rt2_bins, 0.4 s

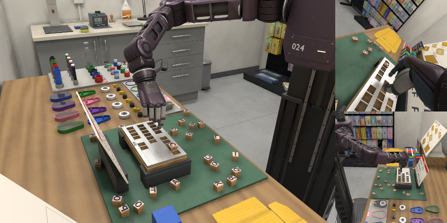R 478 -217 123, 1 1 -100, 25 97 1, 12, tips 13 22 104, 13 56 105, 6 37 62, -9 34 55, -18 33 49. Base. Camera 867 297 491, -57 -68 -46, -77 64 0

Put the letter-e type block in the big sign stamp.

0 122 65 122 129 128 123 217 128 128 128 128 128 128 128 128 128 128 128 128 128 128 128 128 128 128
